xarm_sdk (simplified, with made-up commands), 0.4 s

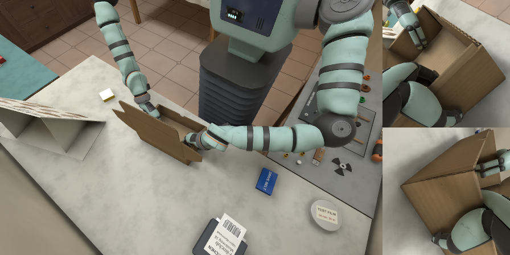R 456 -164 17, 42 -2 -91, -4 100 -4, 6, tips 13 29 104, 17 47 104, 3 49 104. L 428 50 30, -2 8 -100, -15 99 8, 25, tips 13 -23 103, 18 -60 105, 4 -61 104. Base. Camera 660 217 684, -39 -31 -87, -59 80 -2
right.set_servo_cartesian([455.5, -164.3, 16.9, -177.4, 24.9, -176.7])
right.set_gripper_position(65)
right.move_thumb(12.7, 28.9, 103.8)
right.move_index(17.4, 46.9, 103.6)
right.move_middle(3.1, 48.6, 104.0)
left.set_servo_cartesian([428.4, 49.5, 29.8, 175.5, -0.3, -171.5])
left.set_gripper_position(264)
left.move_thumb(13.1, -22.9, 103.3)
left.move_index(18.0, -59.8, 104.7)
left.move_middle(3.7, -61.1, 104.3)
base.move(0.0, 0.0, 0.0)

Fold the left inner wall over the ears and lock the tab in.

right.set_servo_cartesian([456.2, -165.0, 8.1, -178.3, 25.9, -176.5])
right.set_gripper_position(1)
right.move_thumb(14.2, 39.4, 100.6)
right.move_index(17.3, 44.7, 102.8)
right.move_middle(3.1, 48.2, 103.8)
left.set_servo_cartesian([433.2, 56.6, 27.5, 174.9, -0.1, -171.5])
left.set_gripper_position(35)
left.move_thumb(13.1, -34.7, 100.8)
left.move_index(16.9, -47.5, 102.2)
left.move_middle(3.7, -53.2, 103.2)
